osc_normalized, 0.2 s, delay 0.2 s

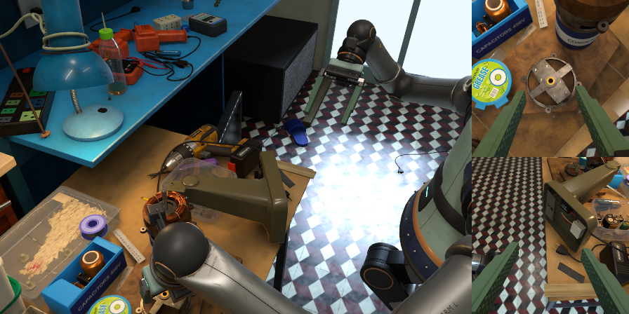R 399 -74 195, 9 81 -58, 99 -10 1, 80. L 529 446 121, 34 -25 -91, -57 -82 1, 63. Camera 255 772 741, 32 -71 -63, -91 -41 0

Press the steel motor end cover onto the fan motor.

[0.000, 0.000, 0.000, 0.000, 0.000, 0.000, -1.00, 0.021, -0.017, -0.062, 0.003, -0.006, 0.000, -0.58]
